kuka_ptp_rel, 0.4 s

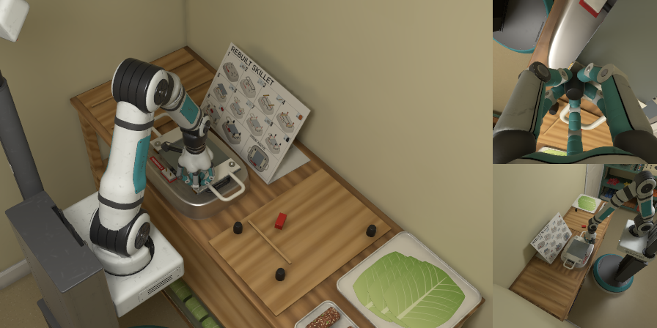R joints -27 20 129 0 31 48, 414 183 120, 0 0 -100, 93 -36 0, 23, tips 0 -20 146, 19 -6 146, 11 16 146, -11 15 146, -19 -6 146. Torso joints 774. Base. Camera -269 -794 1556, 44 49 -75, 77 -64 4

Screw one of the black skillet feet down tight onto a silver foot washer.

PTP_REL {A1 0.11, A2 -0.14, A3 0.26, A4 0.07, A5 -0.54, A6 44.75}
GRIP(8.2)
